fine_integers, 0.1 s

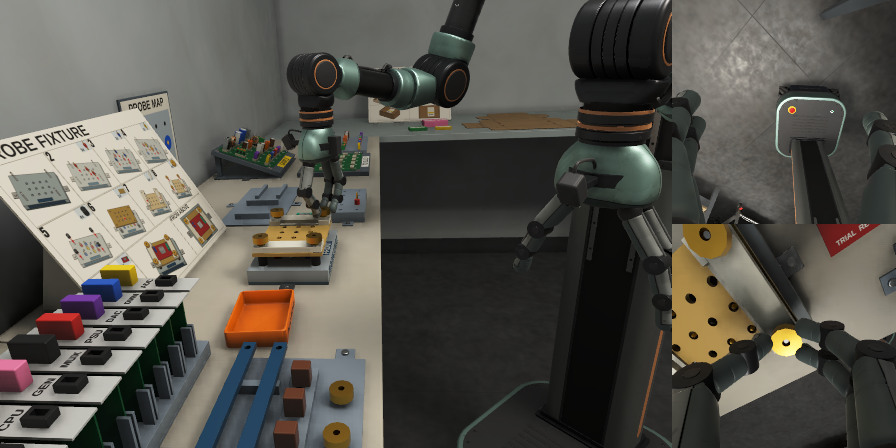R 472 -303 82, 0 1 -100, -96 -29 0, 17, tips 0 -18 145, 12 17 146, -12 16 146. L 484 183 114, 0 0 -100, 0 -100 0, 126, tips 0 75 145, 12 -74 147, -12 -74 147. Base. Camera 941 367 348, -56 -75 -35, -79 61 -5
47161,-30343,8234,-25226,18632,81,1732,0,-1779,14464,1151,1676,14581,-1152,1649,14582,48411,18289,11401,-31416,3,32,12610,0,7515,14544,1152,-7409,14653,-1151,-7409,14653,0,0,0

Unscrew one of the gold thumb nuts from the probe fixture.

47129,-30245,8224,-28514,13115,-20,48,0,523,13301,1152,-109,13829,-1152,-115,13834,48395,18276,11413,-31420,3,15,12610,0,7515,14544,1151,-7410,14652,-1151,-7410,14652,2,-7,3
